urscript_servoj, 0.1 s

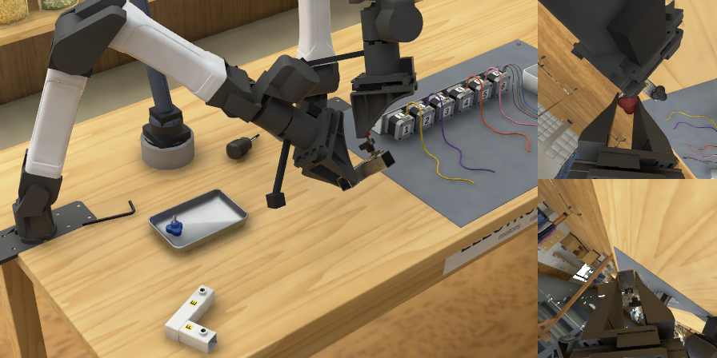R joints 60 19 108 -1 91 -59, 353 132 94, 41 70 -59, -69 -18 -70, 25. L joints 17 -12 108 59 88 56, 333 176 169, 40 -15 -90, -55 75 -37, 27. Camera 1216 -700 986, -63 49 -60, 60 80 2
servoj([1.0518, 0.3280, 1.8893, -0.0188, 1.5862, -1.0300]) # right
rq_move(171) # right
servoj([0.2883, -0.2096, 1.8786, 1.0283, 1.5419, 0.9742]) # left
rq_move(162) # left

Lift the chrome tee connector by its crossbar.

rq_move(205) # right
servoj([0.1942, -0.3991, 2.1335, 0.7995, 1.4113, 1.3084]) # left
rq_move(177) # left
